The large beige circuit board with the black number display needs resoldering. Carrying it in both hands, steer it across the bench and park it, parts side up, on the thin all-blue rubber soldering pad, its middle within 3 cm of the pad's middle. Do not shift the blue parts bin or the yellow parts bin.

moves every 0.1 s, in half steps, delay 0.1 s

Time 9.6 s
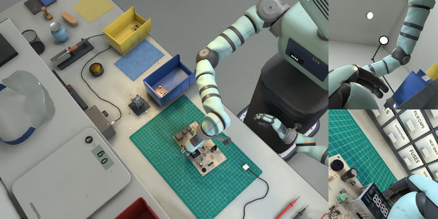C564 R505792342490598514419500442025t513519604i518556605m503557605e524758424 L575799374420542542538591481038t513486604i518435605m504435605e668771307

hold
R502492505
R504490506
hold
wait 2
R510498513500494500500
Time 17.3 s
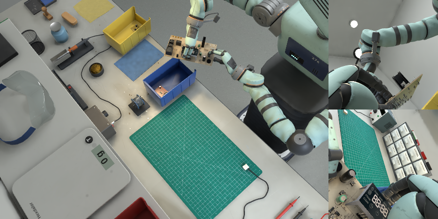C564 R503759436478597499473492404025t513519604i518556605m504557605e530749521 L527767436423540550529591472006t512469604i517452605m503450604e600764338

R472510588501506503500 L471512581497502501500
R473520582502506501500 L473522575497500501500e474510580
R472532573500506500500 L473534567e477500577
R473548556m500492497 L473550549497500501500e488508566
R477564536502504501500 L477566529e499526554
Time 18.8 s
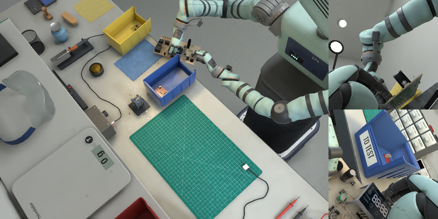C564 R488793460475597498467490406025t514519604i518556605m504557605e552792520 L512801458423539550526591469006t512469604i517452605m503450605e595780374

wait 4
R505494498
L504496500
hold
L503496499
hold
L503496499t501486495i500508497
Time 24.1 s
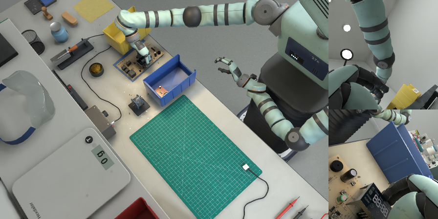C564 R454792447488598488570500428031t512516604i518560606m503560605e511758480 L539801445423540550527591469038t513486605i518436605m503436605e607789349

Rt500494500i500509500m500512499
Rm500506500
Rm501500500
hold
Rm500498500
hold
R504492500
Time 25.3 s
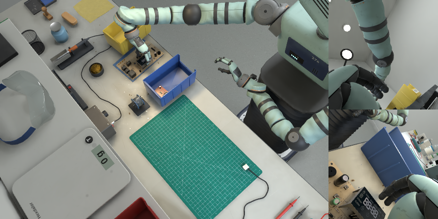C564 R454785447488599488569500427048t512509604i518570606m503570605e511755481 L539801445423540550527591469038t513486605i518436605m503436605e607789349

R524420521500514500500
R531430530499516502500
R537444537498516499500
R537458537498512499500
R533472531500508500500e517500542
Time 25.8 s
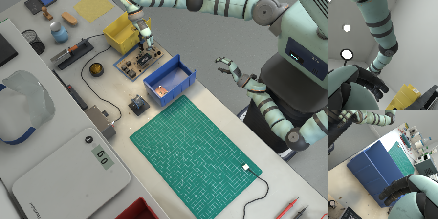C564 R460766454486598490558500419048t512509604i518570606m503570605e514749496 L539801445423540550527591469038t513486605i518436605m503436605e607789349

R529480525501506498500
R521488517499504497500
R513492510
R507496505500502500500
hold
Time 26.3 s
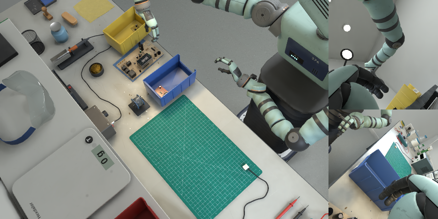C564 R466762460486599490554500416048t512509604i518570606m503570605e518748505 L539801445423540550527591469038t513486605i518436605m503436605e607789349

R503496499
hold
hold
hold
hold
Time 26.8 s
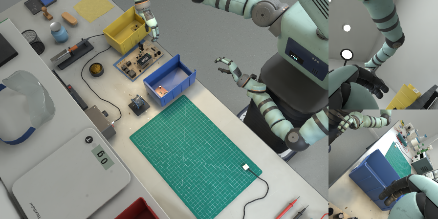C564 R465762460486599491553500415048t512509604i518570606m503570605e518748505 L539801445423540550527591469038t513486605i518436605m503436605e607789349

hold
hold
hold
hold
hold
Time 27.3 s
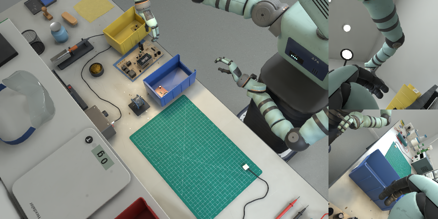C564 R465762460486599491553500415048t512509604i518570606m503570605e518748505 L539801445423540550527591469038t513486605i518436605m503436605e607789349

done
